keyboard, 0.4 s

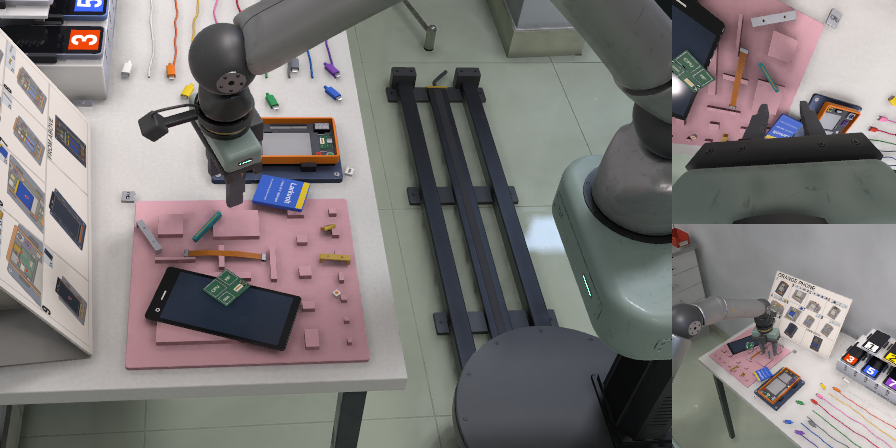R -74 853 877, -1 99 16, -49 -14 86, 44. Camera 918, 6 72 69, 100 -8 0

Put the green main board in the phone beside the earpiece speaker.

> d8 f3 s91 k6 q15 l2
